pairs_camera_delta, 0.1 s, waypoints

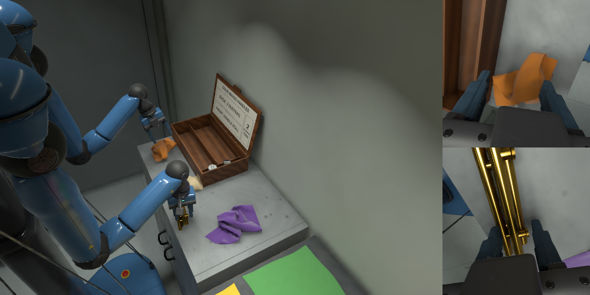R -140 247 1021, 0 76 65, 96 -18 21, 42. L -265 -52 1230, 29 73 62, -84 50 -20, 70. Base. Camera 880, 0 -76 -65

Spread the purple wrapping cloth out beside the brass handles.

R: position x=+3 y=-19 z=-18 rotation rx=+0.1 ry=+0.4 rz=+0.4 | L: position x=+1 y=+0 z=-1 | base forward=+0 left=+0 turn_left=+0.0
